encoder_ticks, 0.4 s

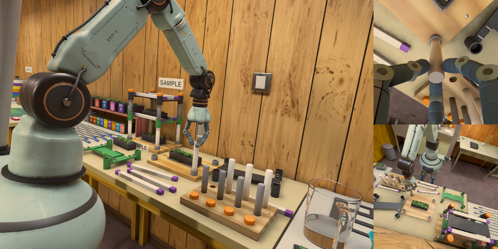R joints 5 26 102 1 44 69, 481 -44 153, 1 0 -100, 26 -97 0, 20, tips 0 -17 144, 16 9 144, -15 9 144. Torso joints 270. Base. Camera -255 -554 401, 78 60 -19, 62 -78 8
2107,2340,3206,2061,2550,2833,20,0,-17,144,16,9,144,-15,9,144,270,0,0,2048

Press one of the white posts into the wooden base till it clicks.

2143,2297,3199,2067,2601,2794,23,0,-19,144,18,10,145,-17,10,145,270,0,0,2048
